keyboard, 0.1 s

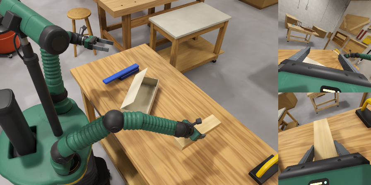R 337 1053 789, 56 68 48, 58 9 -81, 70. L -179 820 1264, 98 13 -18, -15 -23 -96, 110. Base. Camera 1223, 1 70 72, 100 -1 0

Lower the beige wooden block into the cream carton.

R> a12 r4 w21 i1 q2 j1 x10
